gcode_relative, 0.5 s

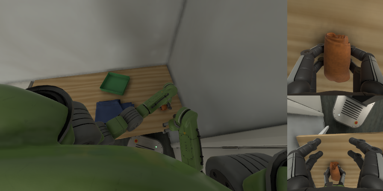R 259 -136 120, 0 0 -100, -39 92 0, 66, tips 19 -41 147, 18 41 147, -18 41 147, -18 -41 146. L 454 -62 18, 0 0 -100, -50 87 0, 19, tips 18 22 146, 18 -13 145, -18 -17 146, -18 17 146. Base. Camera 95 16 791, 47 12 -88, 26 -97 0

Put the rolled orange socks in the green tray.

T1 G91 G1 X0.0 Y0.0 Z0.0 A0.0 B0.0 C0.0 S66.0
T2 G91 G1 X1.2 Y-2.4 Z0.2 A0.0 B0.0 C0.0 S21.5
T2 M100 (index) 0.0 -3.0 0.5
T2 M100 (middle) 0.0 -1.3 0.2
T2 M100 (ring) 0.0 1.2 0.2
